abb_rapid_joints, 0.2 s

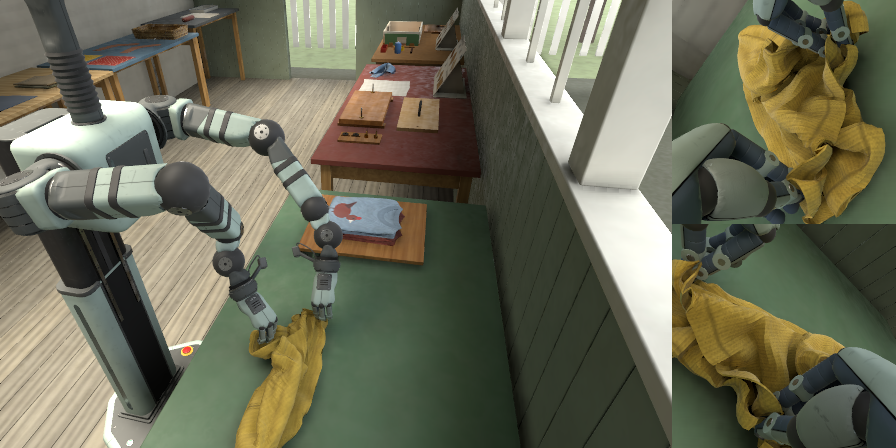R joints 102 -4 38 107 66 26 55, 452 -122 837, 0 0 -100, 84 -55 0, 0, tips 13 33 106, 19 43 106, 3 41 107, -11 38 102. L joints 88 2 43 56 6 -30 -91, 558 -35 833, 1 0 -100, -11 99 0, 0, tips 12 -43 103, 18 -41 105, 4 -39 105, -10 -39 103. Torso joints 786. Base. Camera 765 -716 1610, -19 80 -58, 98 22 -2
T_ROB_R: MoveAbsJ [102.1,-3.9,37.6,107.1,65.6,25.8,54.8], vmax, fine, tool0;
T_ROB_R: g_MoveTo 0.0;
T_ROB_R: Set_thumb [12.8,32.7,105.6];
T_ROB_R: Set_index [18.7,43.1,105.9];
T_ROB_R: Set_middle [3.0,41.3,106.5];
T_ROB_R: Set_ring [-10.9,38.1,101.8];
T_ROB_L: MoveAbsJ [88.5,1.9,42.5,55.7,6.2,-29.8,-91.3], vmax, fine, tool0;
T_ROB_L: g_MoveTo 0.0;
T_ROB_L: Set_thumb [12.0,-42.5,103.5];
T_ROB_L: Set_index [18.4,-40.9,105.0];
T_ROB_L: Set_middle [3.9,-38.8,104.8];
T_ROB_L: Set_ring [-10.1,-38.7,102.6];
Set_torso [785.8];
Set_base [0.0,0.0,0.0];

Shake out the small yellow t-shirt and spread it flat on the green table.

T_ROB_R: MoveAbsJ [108.1,-1.5,39.2,113.2,65.4,25.6,52.5], vmax, fine, tool0;
T_ROB_R: Set_thumb [18.0,72.6,80.9];
T_ROB_R: Set_index [14.5,19.0,92.8];
T_ROB_R: Set_middle [4.7,27.6,98.4];
T_ROB_R: Set_ring [-10.9,37.9,101.7];
T_ROB_L: MoveAbsJ [93.1,5.9,47.1,64.0,11.2,-25.5,-90.6], vmax, fine, tool0;
T_ROB_L: Set_thumb [18.1,-75.2,82.2];
T_ROB_L: Set_index [14.3,-17.8,91.2];
T_ROB_L: Set_middle [4.2,-28.9,98.8];
T_ROB_L: Set_ring [-10.1,-38.6,102.6];
